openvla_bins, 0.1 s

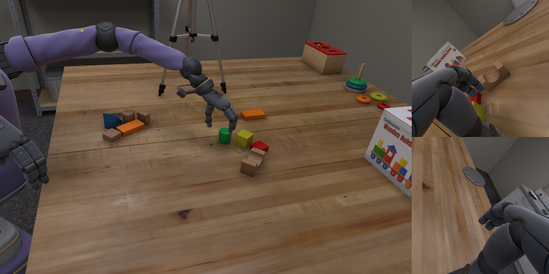R -339 59 562, -7 84 55, 88 31 -36, 83, tips 17 -11 104, 26 92 107, 7 92 107. L 47 -37 1000, 9 87 49, -87 -16 46, 64, tips 17 -1 106, 26 -80 107, 7 -80 107. Camera 603, 6 -84 -55

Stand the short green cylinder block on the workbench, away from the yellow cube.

128 128 128 128 128 128 255 128 128 128 128 128 128 128 128 128 127 125 132 123 119 122 202 128 128 128 128 128 128 128 128 128
